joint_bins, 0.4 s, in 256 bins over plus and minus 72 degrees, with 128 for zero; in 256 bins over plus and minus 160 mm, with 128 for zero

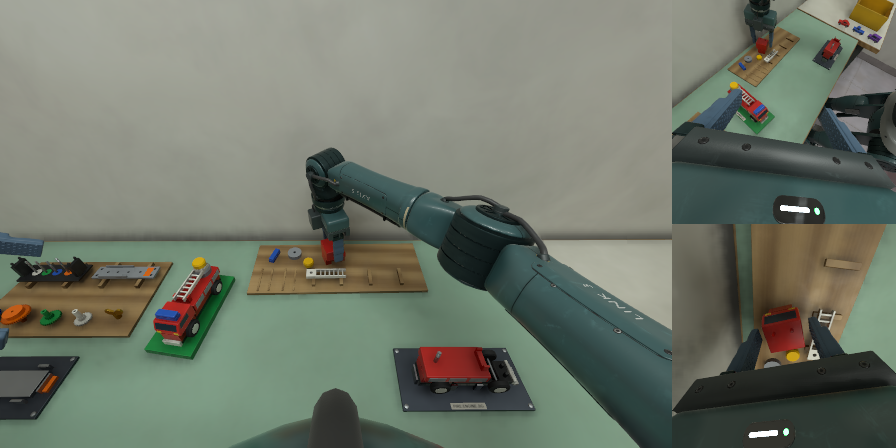R joints 76 -6 -78 38 -112 89 114, 581 6 52, 2 -6 -100, -94 -34 0, 66. L joints -29 56 65 127 -57 91 -43, 290 335 278, 38 -73 -57, -90 -42 -6, 110. Torso joints 312. Base. Head 0 40. Camera 114 0 509, 77 0 -64, 0 -100 0

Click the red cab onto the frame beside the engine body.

127 128 128 127 128 127 128 152 128 128 128 128 128 128 128 255 128 128 128 128 128 128
